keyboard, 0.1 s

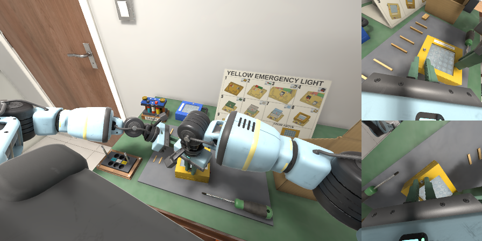R 36 463 267, 0 100 1, -80 0 60, 15. L 4 463 377, 83 55 4, 5 1 -100, 16. Base. Camera 1416, 0 66 75, 100 0 0

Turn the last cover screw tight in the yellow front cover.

R> q13
